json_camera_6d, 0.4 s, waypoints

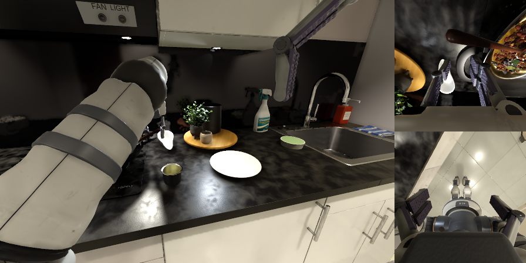R 151 -24 139, 0 94 34, 81 20 -55, 120. L -169 13 623, -7 85 52, -93 12 -34, 43. Camera 343, 0 -94 -34
{"right": {"position": [0.151, -0.024, 0.139], "rotation": [0.589, -0.278, 0.758, 0.808, 0.203, -0.553], "gripper": 0.120}, "left": {"position": [-0.169, 0.013, 0.623], "rotation": [0.352, 0.509, -0.786, -0.933, 0.124, -0.337], "gripper": 0.043}}

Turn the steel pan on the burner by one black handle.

{"right": {"position": [0.151, -0.024, 0.139], "rotation": [0.589, -0.278, 0.758, 0.808, 0.203, -0.553], "gripper": 0.120}, "left": {"position": [-0.169, 0.019, 0.626], "rotation": [0.351, 0.511, -0.785, -0.933, 0.124, -0.336], "gripper": 0.042}}
